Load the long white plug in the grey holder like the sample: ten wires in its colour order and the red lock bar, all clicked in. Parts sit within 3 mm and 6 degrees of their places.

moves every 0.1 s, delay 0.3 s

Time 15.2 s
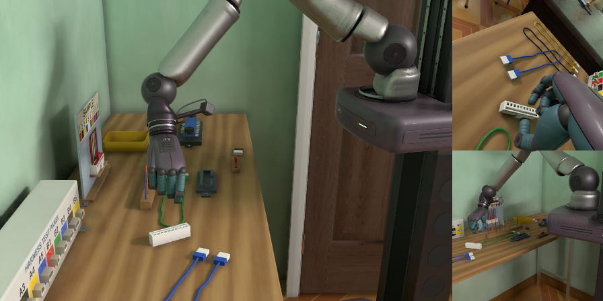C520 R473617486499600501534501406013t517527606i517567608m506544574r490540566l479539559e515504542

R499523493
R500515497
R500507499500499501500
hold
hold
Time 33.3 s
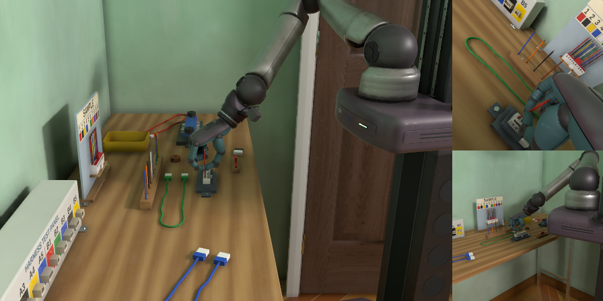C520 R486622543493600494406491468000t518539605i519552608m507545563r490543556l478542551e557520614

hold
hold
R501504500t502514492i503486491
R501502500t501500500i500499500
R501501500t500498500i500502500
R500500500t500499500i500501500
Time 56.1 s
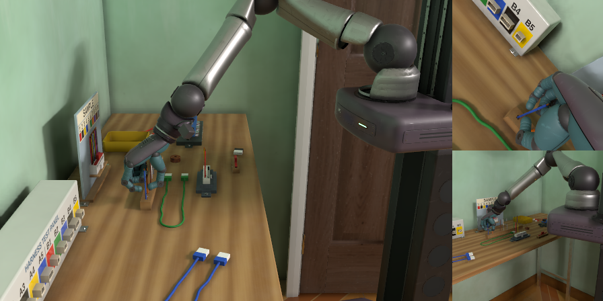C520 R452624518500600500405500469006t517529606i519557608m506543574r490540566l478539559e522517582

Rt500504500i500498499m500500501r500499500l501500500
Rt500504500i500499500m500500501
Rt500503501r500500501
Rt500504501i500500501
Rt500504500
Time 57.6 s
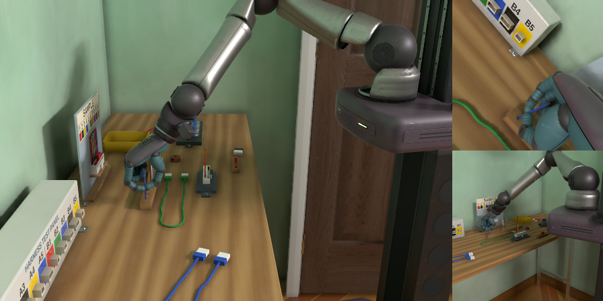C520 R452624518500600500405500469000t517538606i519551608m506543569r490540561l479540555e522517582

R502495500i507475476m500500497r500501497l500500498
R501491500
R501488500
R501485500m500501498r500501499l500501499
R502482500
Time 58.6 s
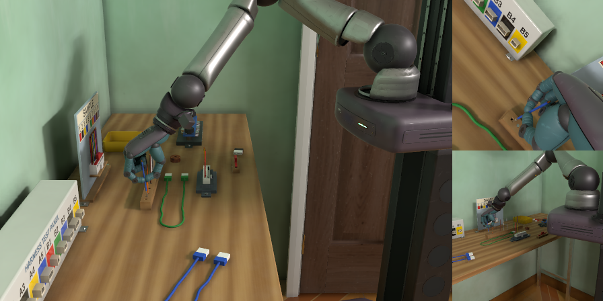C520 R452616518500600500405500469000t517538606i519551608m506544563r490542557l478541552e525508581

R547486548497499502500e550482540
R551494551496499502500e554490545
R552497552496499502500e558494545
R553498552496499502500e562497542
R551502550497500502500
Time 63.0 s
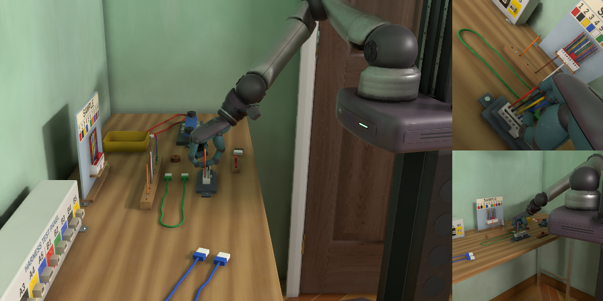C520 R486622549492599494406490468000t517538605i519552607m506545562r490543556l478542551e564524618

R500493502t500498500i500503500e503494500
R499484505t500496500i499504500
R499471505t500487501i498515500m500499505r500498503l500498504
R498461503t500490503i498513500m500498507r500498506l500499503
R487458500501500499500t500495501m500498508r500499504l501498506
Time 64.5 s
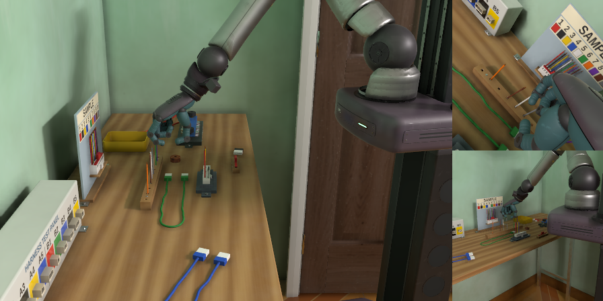C520 R462607548499600498405498468013t517527606i517567607m506543574r490541564l478540558e538486573

R486542499501501499500e479541527
R495538500
R499528501
R500516501
hold
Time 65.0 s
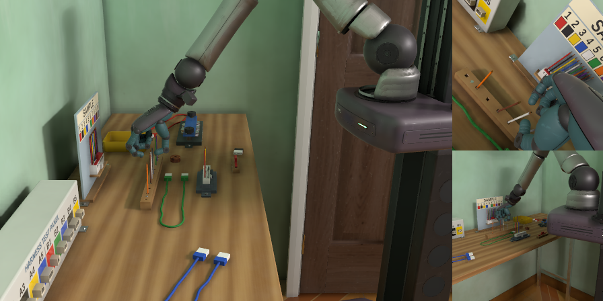C520 R451618547500600500405500468013t517527606i517567607m506543574r490540566l478539560e526497571

Rr500500503
hold
hold
R504500500t500505500i500496500
R505501500
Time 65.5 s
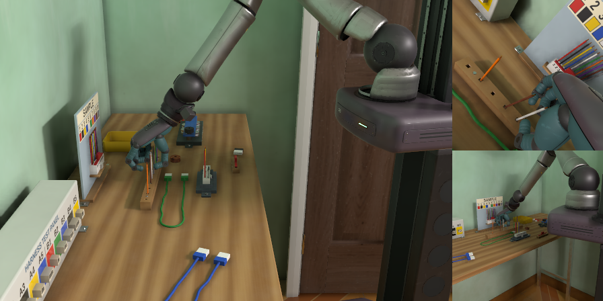C520 R450624547500600500405500469013t517527606i517567607m506543574r490540566l478539560e527503579

R505501501i500495500
Ri500495500
R502499500i500495500
Rt500501500i500495500
Rt500502500i500495500
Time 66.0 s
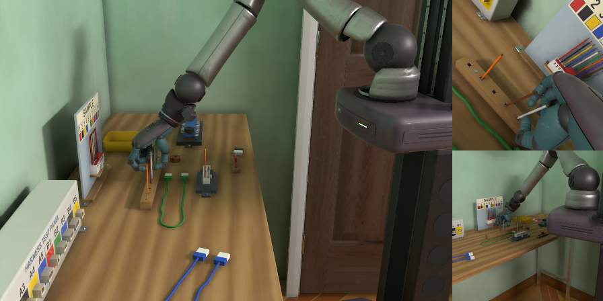C520 R451624548500600500405500469007t517532606i518563608m506543574r490540566l478539560e528505583

Rt500503500i500495500
Rt500503500i500495500
Rt500503500i500495500
Rt500503500i500496500
Rt500503500
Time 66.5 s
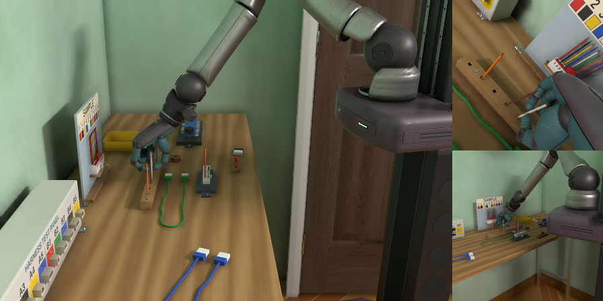C520 R452624548500600500405500469000t517535607i519555608m507543574r490540566l478539560e528505583

Rt500501500i500499500
Rt501509494i502490493m500500499r500500499l501500499
Rt503518487i505482485m500500497r500500497l501500497
Rt504525480i506477478
R501498500t504524481i505477479m500500497r500500497
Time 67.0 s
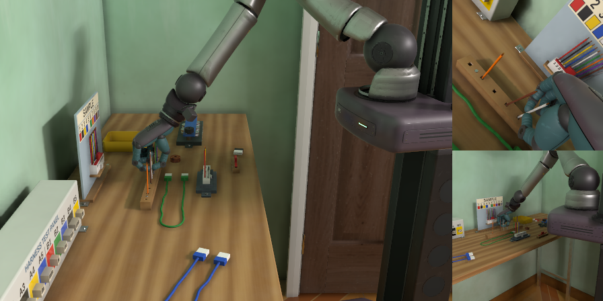C520 R452624548500600500405500469000t517538606i519552608m507543574r490540566l478539559e528505583

R501496500t504525481i506476478m500500497r500500497l501501497
R501493500m500500497
R502490499t504522484i505478481m500500497r500500497
R502488500t503518488i504481485m500500497r500501497l500500498
R502485499m500500497l500500498
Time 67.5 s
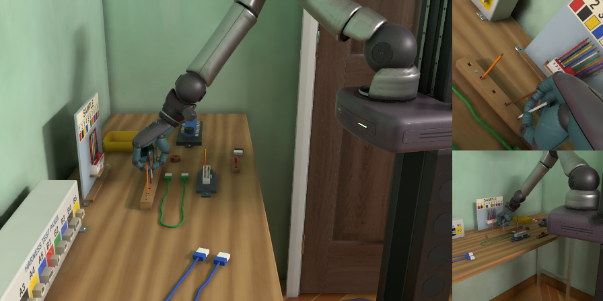C520 R451624548500600500405500469000t517539606i519552608m507543569r490540561l479539555e528503582

R502478500m500500497r500501497l500500498
R502468499
R510463501
R526463504498499501500m500501499r499501499l500501499e526464487
R545471509497499502500e538470516
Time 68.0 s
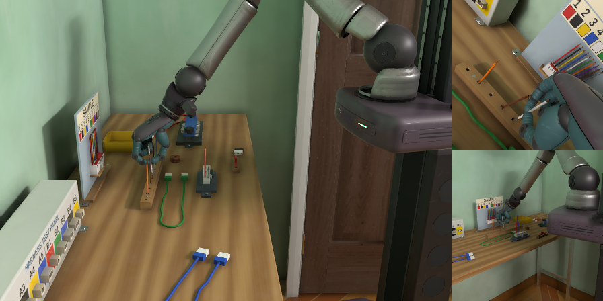C520 R452618548500600500405500469000t517539606i519551608m507543565r490541558l479540552e528493569

R560481512495499502500e542475527
R568491514495499502500t504519487i505480484m500501499r500501499l500501499e539477520
R571497513495499502500t504522484i505478481e533479511
R562507510496499502500t505524482i506477479
R545520506497500502500t505525480i507476477r500501500
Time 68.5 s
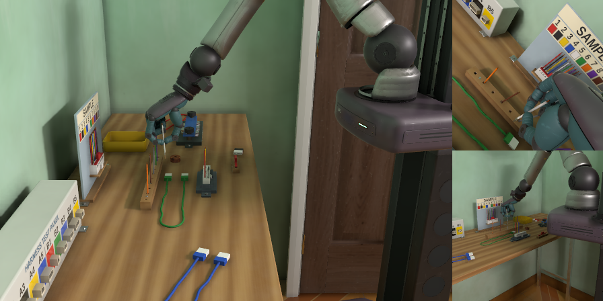C520 R465606550498600496405497468000t517539606i519551608m507544563r490542556l478541551e541481570

R526529500498500501500
R513528495
R506521493
hold
hold
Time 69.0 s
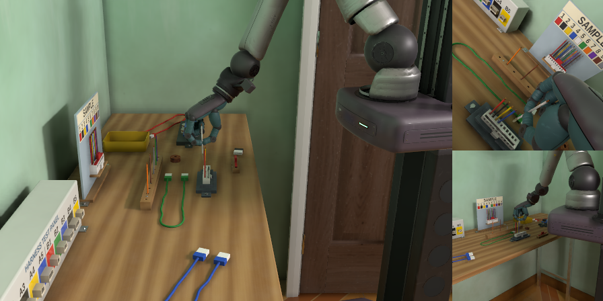C520 R485612553496599491406493468000t517539606i519551608m507545563r490543556l478542551e542481571

hold
hold
hold
hold
R500500500500500501500e496501495
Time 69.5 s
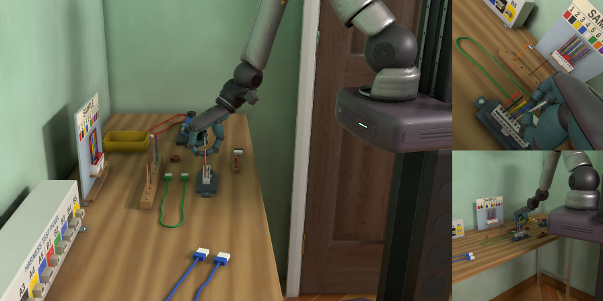C520 R486616551496600491406493468000t517539606i519551608m507545563r490543556l478542551e539483571

R500502500500500502500e493502490
R500504500501500502500e491503488
R501505500501500502500e490504488
R501505500e490504490
R501506500e490505490
R501505500e492504492
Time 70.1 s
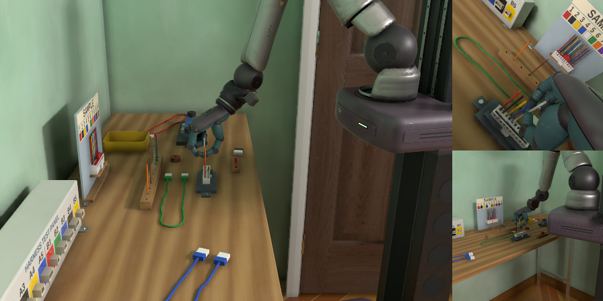C520 R485617551494599491406492468000t517539606i519551608m507545563r490543556l478542551e537483567

Re495503495
hold
hold
R501500500
R501504500e495504497
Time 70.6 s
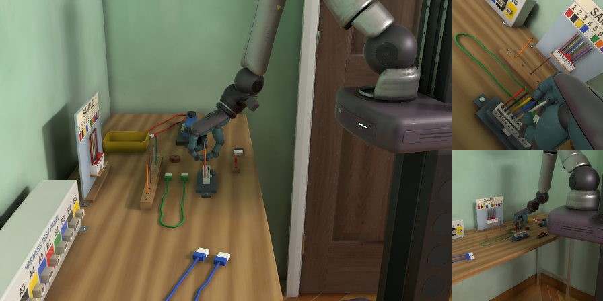C520 R485619551493599492406491468000t517539606i519551608m507545563r490543556l478542551e534485565

R501507500e491506494
R501509500e489508492
R501509500e489508491
R501509500e489508490
R501509500e489508490
R501508500e489508490
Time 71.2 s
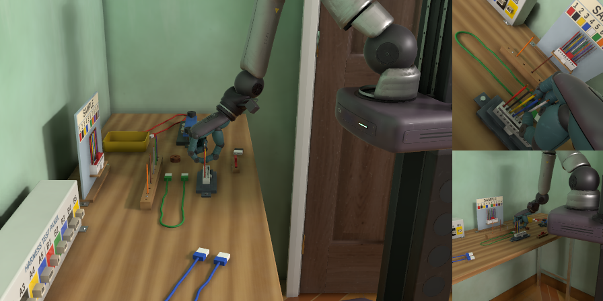C520 R485621551493599492406491468000t517539606i519551608m507545563r490543556l478542551e531487563

R501509500e489509490
R501509500e491508493
Re493507496
hold
hold
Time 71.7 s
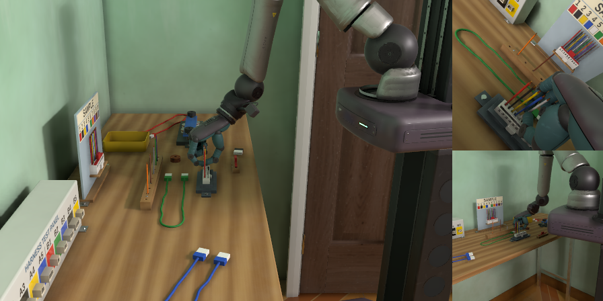C520 R485622551493599492406490468000t517538605i519551608m507545563r490543556l478542551e528488559

R502504500t503520487i504480485
R502501500t501507496i502492496
Rt500499500i500501500
R501500501i500501500
R500493503t500497500i500503500
R499483506t500495501i499504500
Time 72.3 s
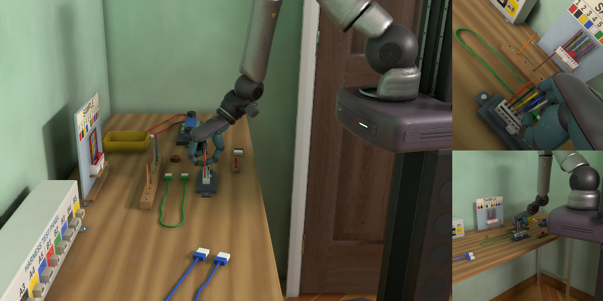C520 R485623551493599492406491468000t517538605i519551607m507545563r490543556l478542551e528488558

R499468506t500488501i498516500m500499505r500498503l500499504
R498458505t500490502i498514500m500499506l500499503
R486457509501500499500t500495501i499510500m500500506r500498507l501498506
R471463515502500498500m500500506r500500504l500499503
R454477522503500497500m500500505r500499503
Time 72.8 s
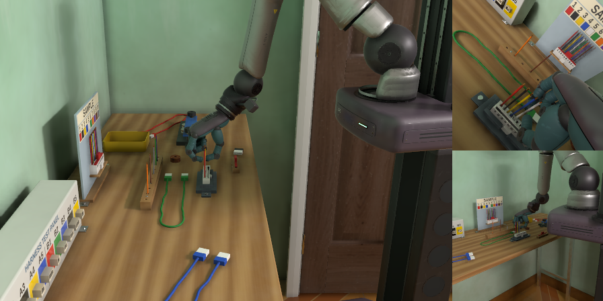C520 R485615553493599492406491468012t517527606i518565607m507544566r490542558l478541553e534482558

R444489527504501497500m499499504r500500502l500500502
R440497531504501497500r500500502
R439502531504501497500m500500501r500500502
R445512528504501497500m500500501r500500502l501500502
R453524522504501498500
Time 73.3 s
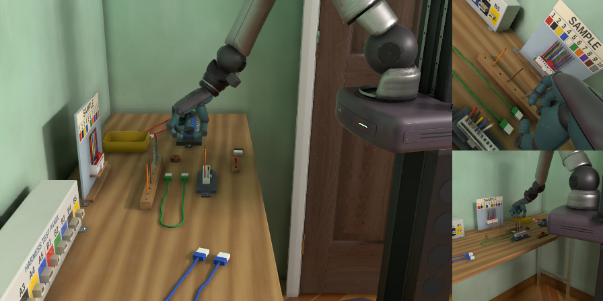C520 R470606560497600495406495467014t517527607i517567607m506544573r490541563l478540557e536480558

R469536515
R484542508
R496538503
R500530501r500499501
R501518499
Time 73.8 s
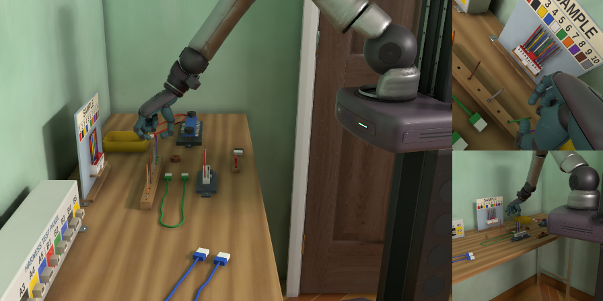C520 R451614570500600500405500468014t517527607i517567607m506543574r490541565l479540559e524494559

hold
hold
hold
hold
R503501502t500505500i500495500
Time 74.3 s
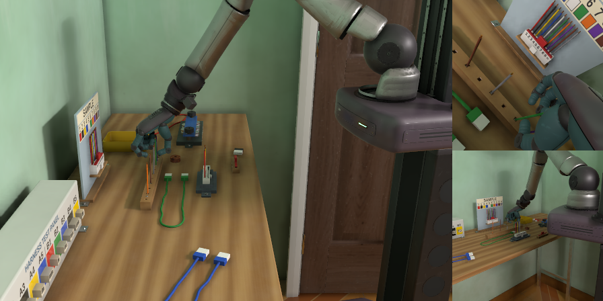C520 R450624570500600500405500468014t517527607i517567607m506543574r490540566l479540559e521500563

R505502503
hold
Ri500495500
R502500501t500501500i500495500
Rt500497500i501495500
Rt500496500i501495500
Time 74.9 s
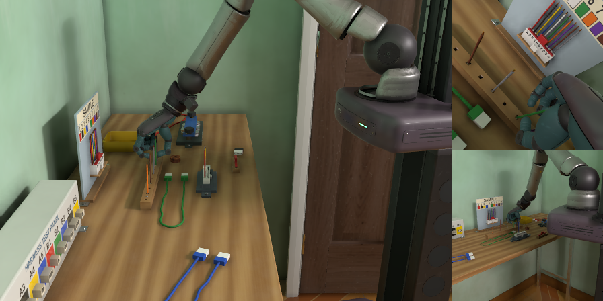C520 R451624571500600500405500468006t517532607i518563608m506543574r490540566l479540559e521500564

Ri501495500
Ri500495500
Ri500495500
Rt500504499i500498499r500500499
Rt501513495i502490493m500500498r500500498l500500498
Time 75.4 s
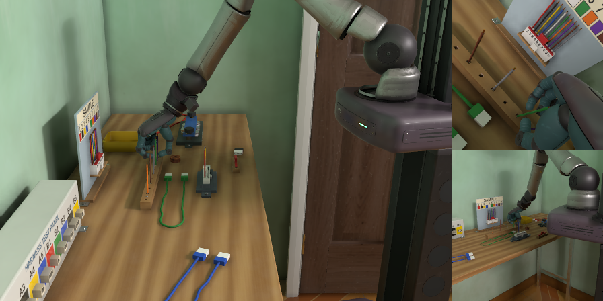C520 R451625571500600500405500468006t517529607i519556608m506543574r490540566l479540559e521500564

Rt500505500i500498500m500500501r500501500l500499500
Rt500504501m500500501
Rt501505498i500495498m500501500r500501500
Rt502516490i503485488m500500497r500500497l501501498
R501498500t504524482i506478479
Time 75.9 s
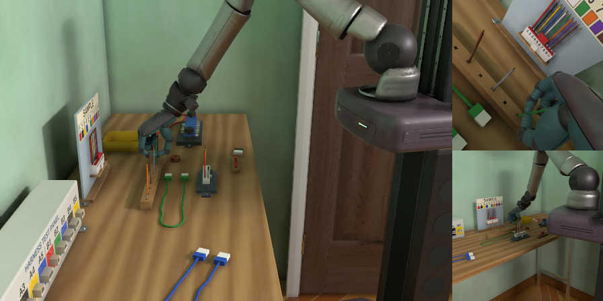C520 R451625571500600500405500468000t517535605i520550607m506543574r490540566l479539559e521500564

R501495500t504523484m500500497r500500497l501501497
R501492500t504525483i506476478m500500497r500500497l500500498
R501489500m500500497r500500497l500500498
R501487500i506476477m500500497r500500497l500500498
R501484500t504524482i507475476m500500497r500500497l500501498
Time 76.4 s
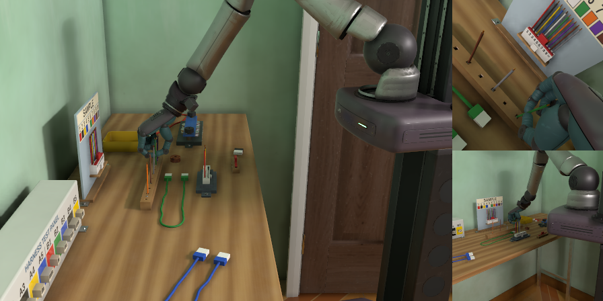C520 R451624571500600500405500469000t517538605i519550607m506544570r490541562l479540556e522499564

R501478500
R501467499m500500497r500501497l500501498e509480482
R510462495
R527463488499500501500
R545471480498500502500i507475475m500501498r499501499l500501498
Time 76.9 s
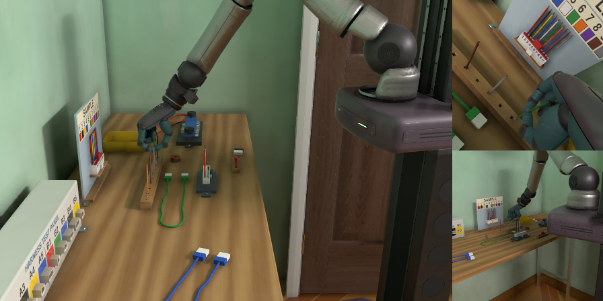C520 R451618571500600500405500469000t517538606i519551608m506544567r490541559l479541554e524494561

R559482475498500503500
R567490472498500503500e535469504
R570496471498499503500
R562506473498499503500r500501499
R547521479
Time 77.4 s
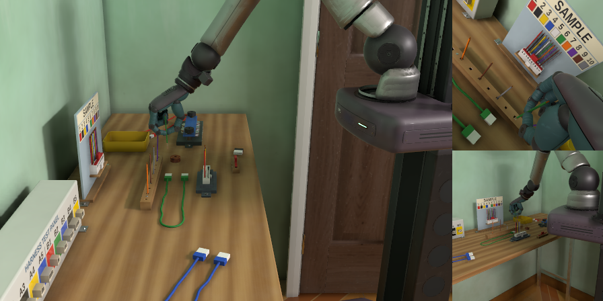C520 R464606565497600498405497469000t517538606i519551608m506545563r490542556l478542551e537480560

R529529484499500501500
R515529487
R506521490
R503512495
hold
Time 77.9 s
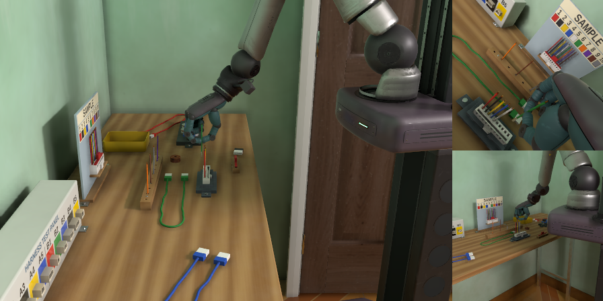C520 R484612556494600496405493468000t517538606i519551608m506545563r490543556l478542551e537479558

hold
hold
hold
hold
hold
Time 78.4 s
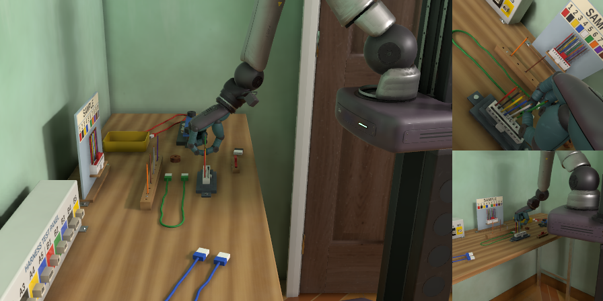C520 R485616554494600496405493468000t517538606i519551608m506545563r490543556l478542551e534482558

hold
R500500500499500499500t504523483i507475474
R500501500497500498500
R500503501496500498500
R500504501
R501505501
R501506500
R501505500
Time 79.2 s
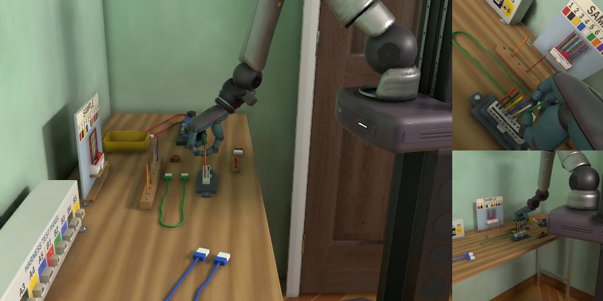C520 R485617554496600493405494468000t518538606i519551608m506545563r490543556l478542551e534483560

hold
hold
R501500500
hold
hold
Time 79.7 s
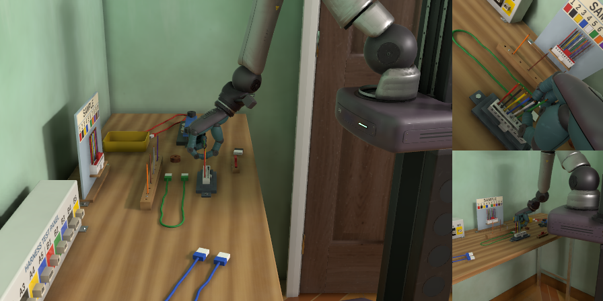C520 R485618554496600492405494468000t518538606i519551608m506545563r490543556l478542551e533484560

R501503500
R501507500
R501509500
R501510500
R501509500t503523484i507475473
